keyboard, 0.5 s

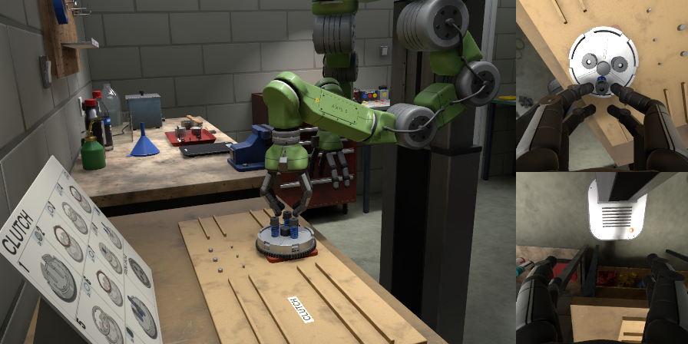R 197 374 1285, 0 100 0, 38 0 -93, 126, tips 18 -74 147, 18 74 147, -18 74 147, -18 -74 147. L 54 337 935, 0 100 0, -99 0 17, 23, tips 19 19 146, 18 -20 146, -18 -17 145, -18 16 145. Base. Camera 430, -1 26 97, 100 4 0

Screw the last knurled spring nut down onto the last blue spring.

L> a16 s8 q58 x7 thumb 0 -4 0 index 0 4 0 middle 0 4 1 ring 0 -4 1
